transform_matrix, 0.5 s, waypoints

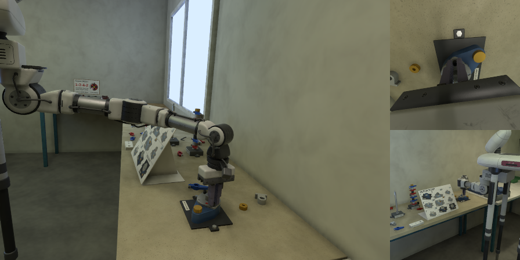R 758 -430 66, 0 -1 -100, -100 8 0, 11. Base. Camera 330 -983 456, 51 83 -22, 86 -50 7
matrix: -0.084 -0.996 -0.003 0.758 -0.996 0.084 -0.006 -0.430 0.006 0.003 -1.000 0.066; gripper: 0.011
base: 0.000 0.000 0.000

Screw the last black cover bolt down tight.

matrix: -0.961 -0.275 0.002 0.759 -0.275 0.961 -0.001 -0.427 -0.002 -0.002 -1.000 0.066; gripper: 0.000
